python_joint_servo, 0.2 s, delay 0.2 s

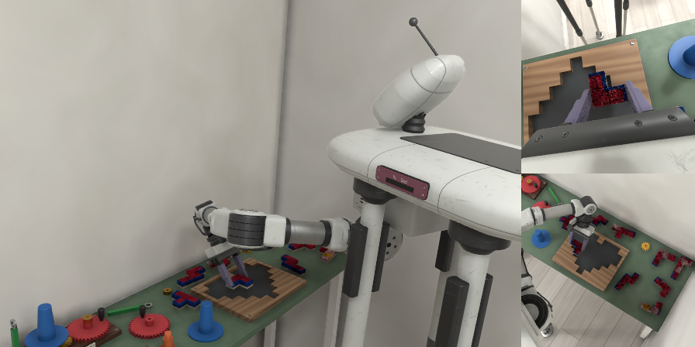R joints -82 99 105 98 62 102 143, 552 247 66, -52 -24 -82, -42 91 0, 60. Torso joints 617. Base. Camera -638 884 814, 83 -48 -29, -49 -87 6
arm.servo_j([-1.434, 1.722, 1.830, 1.708, 1.076, 1.784, 2.487])
arm.gripper.move(0.060)
torso.move(0.617)
base.move(0.000, 0.000, 0.000)

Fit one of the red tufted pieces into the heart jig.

arm.servo_j([-1.419, 1.719, 1.882, 1.705, 1.097, 1.743, 2.514])
arm.gripper.move(0.056)
